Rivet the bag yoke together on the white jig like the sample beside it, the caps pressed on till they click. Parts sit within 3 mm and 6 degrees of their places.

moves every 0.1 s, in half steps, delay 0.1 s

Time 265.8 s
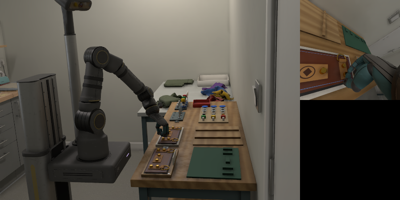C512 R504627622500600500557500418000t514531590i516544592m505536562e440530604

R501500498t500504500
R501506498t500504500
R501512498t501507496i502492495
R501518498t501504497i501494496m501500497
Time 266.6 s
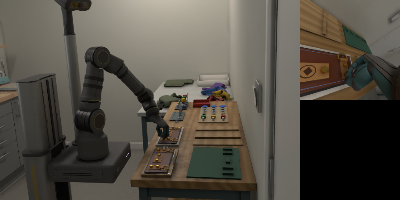C512 R504629621500600500556500417000t515534589i517542590m505536558e441530605

R501530498t507529475i507475474m500500498
Rm500500497
Ri507475475
Rm500500498
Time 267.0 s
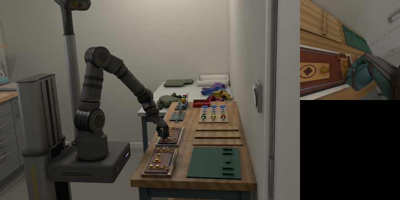C512 R504629622501600501556500417000t515535588i516543589m506536556e441530606

Rm500501498
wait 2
R499512497t506525480i506477479
R499496497t503515491i503486491m500499504
R500474500t500496501i499505501m500498506
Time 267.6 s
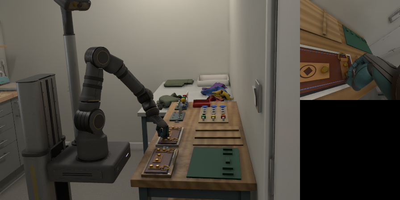C512 R504629622501600501557500417000t515535589i516543590m506537554e441530605

R501452503t499484503i497517502m500500505
R504424515t499478502i497523502m500500503
R511410534500498500500t498480501i498520501m500500502
R519416564500490500500i499511500m500500503
